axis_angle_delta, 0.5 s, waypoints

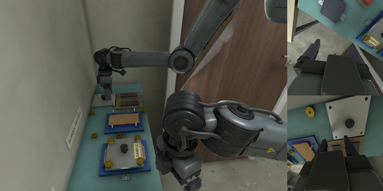R 381 -609 69, 0 1 -100, -37 -93 -1, 56. L 390 -42 129, 0 0 -100, 0 -100 0, 94. Base. Camera 557 123 517, -40 -75 -53, -88 47 -1

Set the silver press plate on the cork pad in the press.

right position: 0.7 -5.9 -0.6; rotation: -0.95 -0.30 -0.04 0.3
left position: 0.0 0.0 0.0; rotation: 0.58 0.81 0.04 0.1
base: 0.0 0.0 0.0
